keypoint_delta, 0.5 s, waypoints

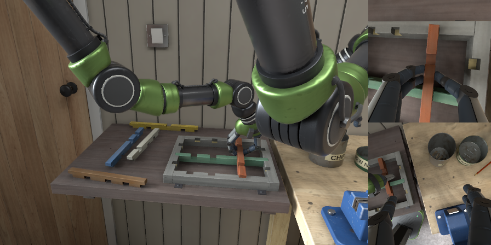R 367 252 670, 9 95 30, 95 1 -31, 126, tips 0 -75 146, 12 74 147, -12 74 147. L 185 430 814, -13 92 36, 97 19 -12, 13, tips 0 15 144, 12 -16 145, -12 -15 145. Base. Camera 464, 0 37 93, 100 1 0

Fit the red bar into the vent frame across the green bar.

R500500500 L492504501507498500533507496t500481491i500516494m500518492 B500500500
